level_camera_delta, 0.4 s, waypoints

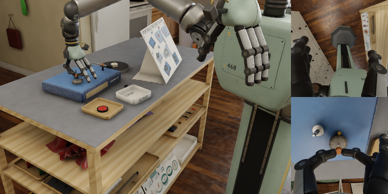R -304 481 1150, 4 100 -2, 90 -5 -44, 9, tips 0 -15 129, 23 88 140, 0 11 131, -23 86 142. L 182 193 548, 0 100 0, -58 0 82, 126, tips 0 76 145, 23 -74 147, 0 -74 147, -23 -74 147. Camera 573, 1 45 89, 100 -3 0

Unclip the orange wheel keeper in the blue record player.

R505492502500500500491t500514490i500495503m500477482r500495502 L500500500500500500500
